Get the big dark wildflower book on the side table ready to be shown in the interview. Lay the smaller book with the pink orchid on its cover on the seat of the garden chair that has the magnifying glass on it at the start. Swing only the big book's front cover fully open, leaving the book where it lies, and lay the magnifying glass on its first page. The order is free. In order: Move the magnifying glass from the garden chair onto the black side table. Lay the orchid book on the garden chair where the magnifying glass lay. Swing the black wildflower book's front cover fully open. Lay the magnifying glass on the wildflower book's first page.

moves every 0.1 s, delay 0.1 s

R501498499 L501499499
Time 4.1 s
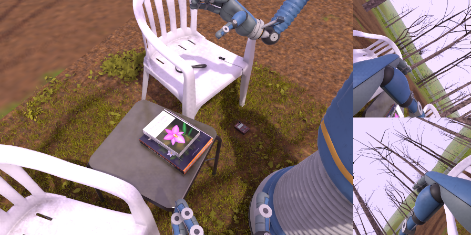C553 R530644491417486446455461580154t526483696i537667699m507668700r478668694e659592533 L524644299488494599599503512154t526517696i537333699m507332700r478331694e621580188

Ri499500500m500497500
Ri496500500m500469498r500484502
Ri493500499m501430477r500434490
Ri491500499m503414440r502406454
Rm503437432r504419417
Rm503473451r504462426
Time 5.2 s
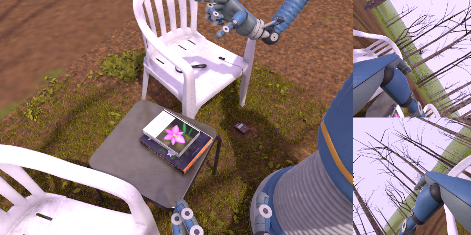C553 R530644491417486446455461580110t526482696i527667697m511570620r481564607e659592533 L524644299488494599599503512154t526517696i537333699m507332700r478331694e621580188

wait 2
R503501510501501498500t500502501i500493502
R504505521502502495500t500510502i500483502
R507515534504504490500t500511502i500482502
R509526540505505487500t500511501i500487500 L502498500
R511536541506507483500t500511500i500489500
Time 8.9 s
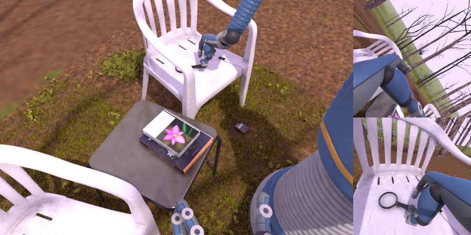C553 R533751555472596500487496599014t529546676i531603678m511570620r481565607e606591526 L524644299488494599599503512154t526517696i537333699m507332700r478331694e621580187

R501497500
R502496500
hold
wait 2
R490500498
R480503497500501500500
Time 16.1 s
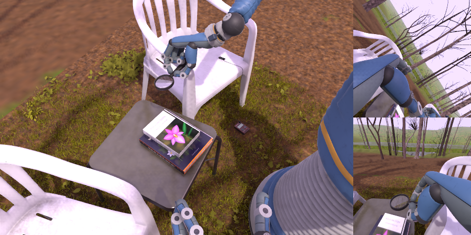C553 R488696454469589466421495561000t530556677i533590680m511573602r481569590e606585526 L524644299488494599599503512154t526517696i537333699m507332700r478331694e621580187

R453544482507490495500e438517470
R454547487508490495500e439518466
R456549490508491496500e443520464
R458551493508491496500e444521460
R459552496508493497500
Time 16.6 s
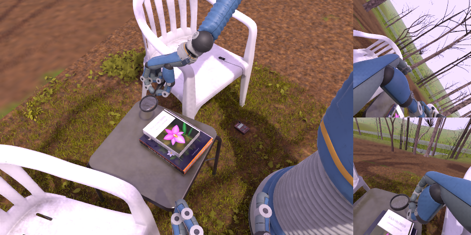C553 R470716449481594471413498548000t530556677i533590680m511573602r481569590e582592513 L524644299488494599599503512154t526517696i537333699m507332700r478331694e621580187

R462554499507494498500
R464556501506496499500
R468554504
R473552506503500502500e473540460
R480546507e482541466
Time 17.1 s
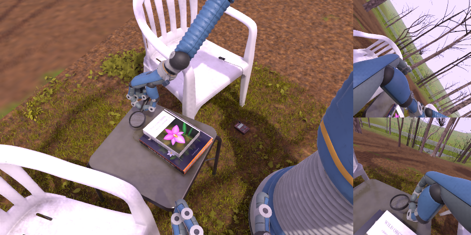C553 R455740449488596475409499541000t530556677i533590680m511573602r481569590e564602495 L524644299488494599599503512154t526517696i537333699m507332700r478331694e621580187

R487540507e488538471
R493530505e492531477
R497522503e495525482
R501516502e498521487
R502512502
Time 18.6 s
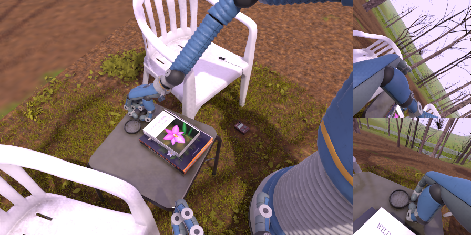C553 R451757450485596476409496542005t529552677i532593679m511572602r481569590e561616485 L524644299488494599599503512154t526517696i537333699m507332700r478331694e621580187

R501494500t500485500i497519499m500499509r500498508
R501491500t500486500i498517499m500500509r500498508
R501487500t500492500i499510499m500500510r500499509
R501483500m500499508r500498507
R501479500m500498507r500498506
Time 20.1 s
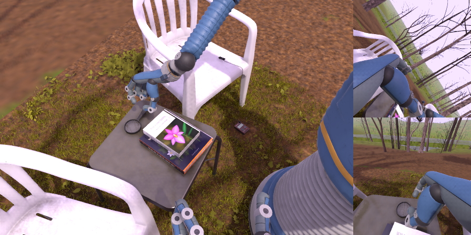C553 R457725442470587461425503566025t529539676i530611678m511570619r481565606e572602503 L524644299488494599599503512154t526517696i537333699m507332700r478331694e621580187

R522474474482515503500
R524477471482514502500
R525480469483513502500e508506505
R524486468484512502500e505510501
R524495469486510502500e502513498
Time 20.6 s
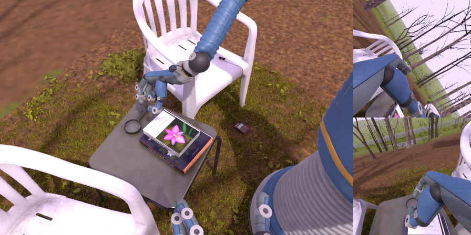C553 R466715430457575450440518578025t529539676i530611678m511570619r481565606e577603507 L524644299488494599599503512154t526517696i537333699m507332700r478331694e621580187

R519505475488508502500e499515495
R514513482490506501500e497516493
R508512489
R504506495
hold
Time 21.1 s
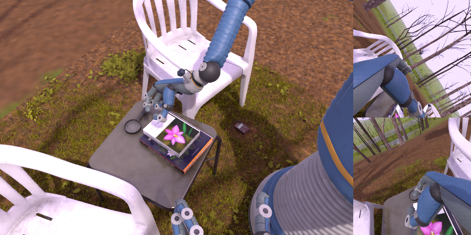C553 R471718423450567445447527580025t529539676i530611678m511570619r481565606e577608506 L524644299488494599599503512154t526517696i537333699m507332700r478331694e621580187

hold
hold
R501499500
hold
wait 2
R500498499
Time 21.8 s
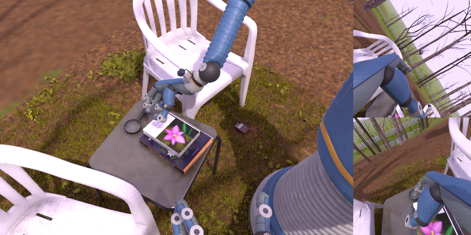C553 R471718423451567445447527580025t529539676i530611678m511570619r481565606e577608506 L524644299488494599599503512154t526517696i537333699m507332700r478331694e621580187

hold
hold
Rt500499502i500502503m499500502
Rt500490512i499514514m499502517r500498508
Rt499471521i501534521m497521552r499503541
Rt501456520i503547516m497568574r497535576
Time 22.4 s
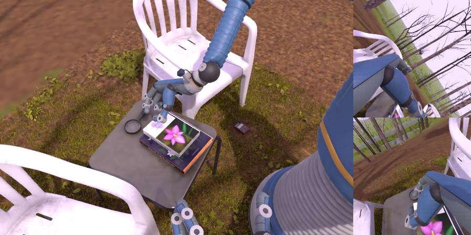C553 R471718423451567444447527580061t529521693i530637697m509578656r481562633e577608506 L524644299488494599599503512154t526517696i537333699m507332700r478331694e621580187

Rt500456509i507538506m497589560r496588576
R502498500t498473500i506519499m499574526r498590545
R502498500t497488497i504506498m500534503r500560511
Rt498495498m500513498r501524498
Rm500506500r500515498
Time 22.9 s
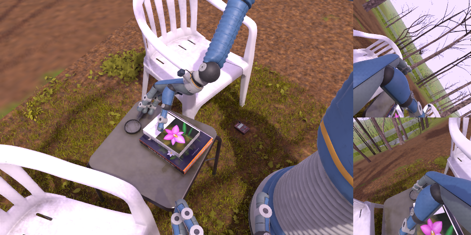C553 R471718423451567445447527580152t527484697i537661700m507664700r478658695e577608506 L524644299488494599599503512154t526517696i537333699m507332700r478331694e621580187

R501504500m500504500
R500514499t500499500
R502524498
R505529496
R510524493
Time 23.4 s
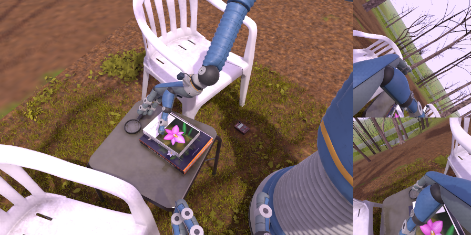C553 R471727422451567444447528580154t527482696i537660701m507668700r478668694e576611503 L524644299488494599599503512154t526517696i537333699m507332700r478331694e621580187

R514514490
R518504486
R520499484e500509496
R524498481500500500500
R530498475r500497501
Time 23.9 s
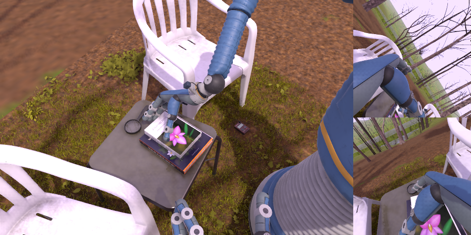C553 R478729417451567445447527580154t527482696i537660701m507668700r478671693e576615502 L524644299488494599599503512154t526517696i537333699m507332700r478331694e621580187

R535499471
R538498468r500496501
R539499468
R538499469
R533500473r499497501e498514491
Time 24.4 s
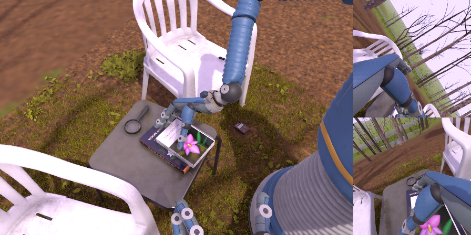C553 R493729405450567445447526581154t527482696i537660701m507668700r478669693e575619499 L524644299488494599599503512154t526517696i537333699m507332700r478331694e621580187

R527499478
R519499484
hold
hold
hold
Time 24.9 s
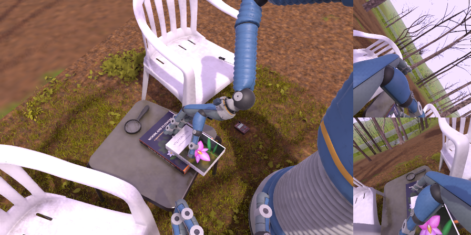C553 R501729399450567445447526580154t527482696i537660701m507668700r478668694e575623497 L524644299488494599599503512154t526517696i537333699m507332700r478331694e621580187

hold
hold
R497490503t500508502i500496499m500492500r500499500
R494482505t500512502i500493499m500488500r501500500
R495472504i500491499m500488500
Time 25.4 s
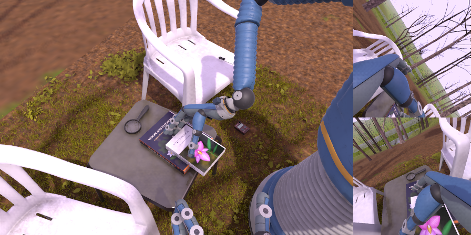C553 R500727400451567444447527580143t527489698i537655701m507661700r478668694e575621498 L524644299488494599599503512154t526517696i537333699m507332700r478331694e621580187

R502468500499502500500t500512500i500491499m500488500r500501500
R514470493496506499500t500510500i500489500m500488500
R523473489493512499500t500510500i500488500m500488500
R529480486490516499500t500511500i500488500m500488500e498515490
R532485484489519499500t500510500i500488500m500488500e497523485
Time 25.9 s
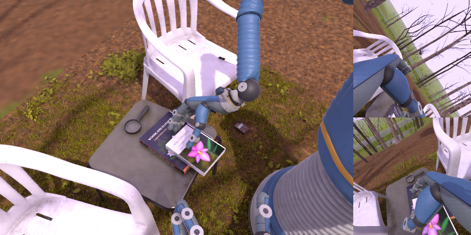C553 R505715398446564446456533584109t527506698i536639700m507642700r478669694e575618499 L524644299488494599599503512154t526517696i537333699m507332700r478331694e621580187

R532489484488520500500t500510500i500488500m500488500
R532491484488520500500t500509500i500488500m500488500
R531493486488519501500t500509500i501488500m500488500
R531495485487519501500t500508500i501488500m500488500
R531498485487519501500t500508500i500488500m500488500
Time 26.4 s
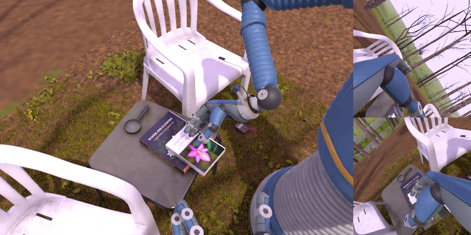C553 R519711392430555455484550585072t527521698i537618700m507621700r478669694e574629492 L524644299488494599599503512154t526517696i537333699m507332700r478331694e621580187

R530498485487519502500t500508500i500495500m500489500
R529499486487519502500t500508500i500496500m500495500e505534476
R529500486487519502500t500508500m500497500
R529501486486519503500t500508500m500499500
R528503486486519503500t500508500
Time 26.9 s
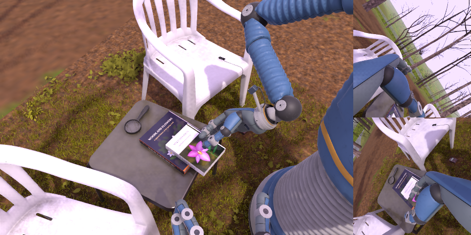C553 R530710387417546467506566575053t527533698i537612700m507612700r478669694e576643482 L524644299488494599599503512154t526517696i537333699m507332700r478331694e621580187

R528504486487518504500t500501499i500497499m500498499r500499500
R527505486487518504500t500499500i499500500m500499500r500497500
R528505485487518505500t500502500r500488500
R527506485486518505500t500501500i500501500r500488500e520533474
R527508485486517506500t500502500r500488500
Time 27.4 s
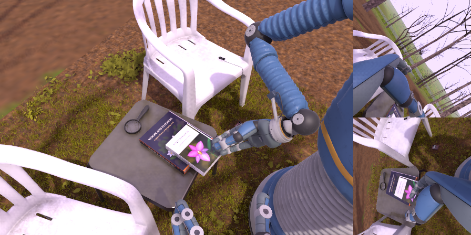C553 R540712382409536481519578559050t527536698i536612700m507611700r478658694e582657471 L524644299488494599599503512154t526517696i537333699m507332700r478331694e621580187

R527510486486517506500t500499500i500499500r500487500
R527512486487517506500t500508498i500495499m500497499r500482500
R527513486487517507500t499500500i500501501m500501500r500498500
R525515486487517507500t500502500i500499500m500499500r500496500
R524518487487516508500t501507499i500496500m500498500r500491500
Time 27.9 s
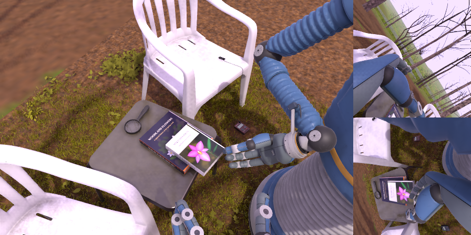C553 R551717377403525500523590537047t526538698i537610700m507611699r478646694e592670460 L524644299488494599599503512154t526517696i537333699m507332700r478331694e621580187

R523522487487516508500t500498500i500501500m500501500r500490500
R521526489487515509500t500498500r500478500
R517531491487515509500r500483500
R512534494487515510500i500502500r500483500e528517484
R504538498488514510500r500490500e525514487
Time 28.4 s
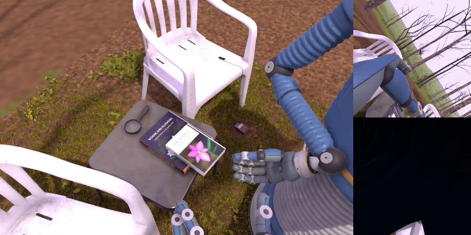C553 R559729373403510524513598512048t527538698i537611700m507612699r478617694e604679450 L524644299488494599599503512154t526517696i537333699m507332700r478331694e621580187

R498539503488513510500
R490537509490511508500
R485533513492508505500
R480523516495504502500
R481515516
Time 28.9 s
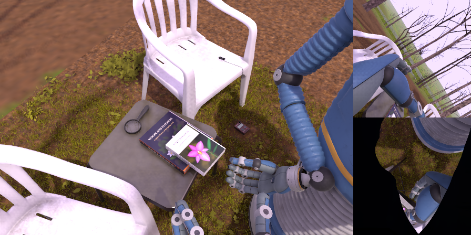C553 R555743377407502537502600500048t527538698i537612700m507612699r478613694e610683446 L524644299488494599599503512154t526517696i537333699m507332700r478331694e621580188

R486506513
R493502507
hold
hold
hold
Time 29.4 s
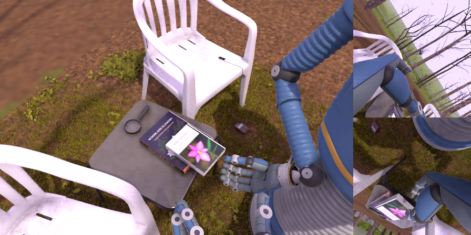C553 R551745380407504536504600499048t527538698i537612700m507612699r478613694e609681450 L524644299488494599599503512154t526517696i537333699m507332700r478331694e621580188

hold
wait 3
R492499504
R483499509500501500500
R475499515
R473499518500502500500
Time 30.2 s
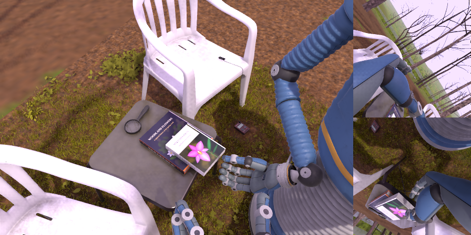C553 R548745381407504537504600499048t527538698i537612700m507612699r478613694e607680451 L524644299488494599599503512154t526517696i537333699m507332700r478331694e621580188

R475499520
R477499520499502500500e493494513
R480498518
R484498514
R490498508i500499500
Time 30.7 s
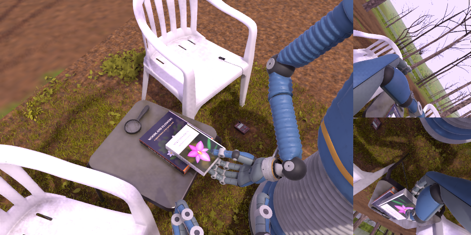C553 R537745389408504539504600499049t527538698i537613700m507613699r478613694e604677456 L524644299488494599599503512154t526517696i537333699m507332700r478331694e621580187

Rm500499500
hold
Ri500498500
hold
Rt500503500i500499500m500499500r500495500
Rr500494500
Rr500499500
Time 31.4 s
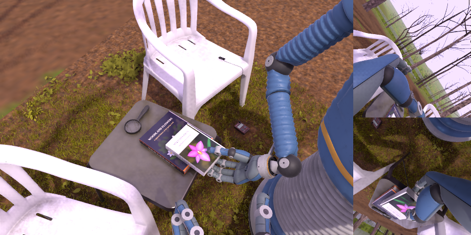C553 R536745390408504539504600499046t527540698i537612700m507613700r478611695e603677457 L524644299488494599599503512154t526517696i537333699m507332700r478331694e621580187

Rt500503501
Ri500500499
Rt500503500i500500499
Rt500505500i500499500
Rt499505500i500501501
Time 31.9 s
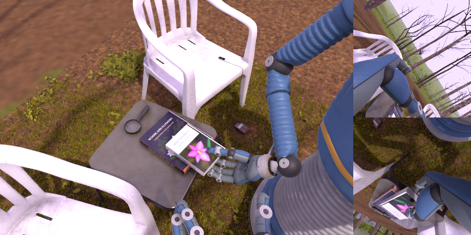C553 R536745390408504539504600499043t527544698i537613699m507613700r478612694e603677457 L524644299488494599599503512154t526517696i537333699m507332700r478331694e621580187

hold
Rt500504500i500501500
Rt500505500
hold
Rt500504500
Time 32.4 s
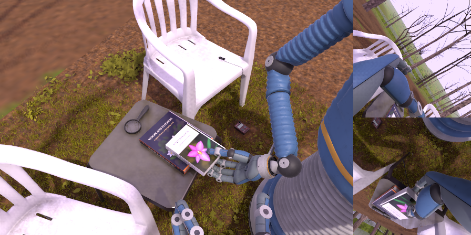C553 R536745390408504539504600499036t527552698i537614700m507613700r478612694e603677457 L524644299488494599599503512154t526517696i537333699m507332700r478331694e621580187

Rt500504500
Rt500504500
Rt500504500
Rt500504500
Rt500504500
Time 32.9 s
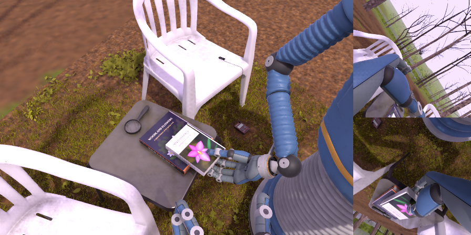C553 R536745390408504539504600499031t527557698i537614700m507613700r478612694e603677457 L524644299488494599599503512154t526517696i537333699m507332700r478331694e621580187

Rt500504500
Rt499504500
Rt500503498i500497499m500498499r500498499
Rt501513495i500491498m500495498r500496499
Rt502523491i500486497m500492498r500495499
Rt503526490i500485497m500491498
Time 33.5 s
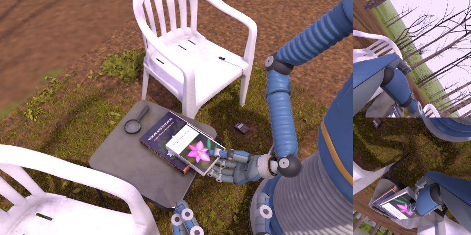C553 R536745390408504539504600499025t527561697i537612699m507612699r478612694e603677457 L524644299488494599599503512154t526517696i537333699m507332700r478331694e621580187

Rr501495499
hold
hold
hold
hold
R502498501
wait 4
R501491500
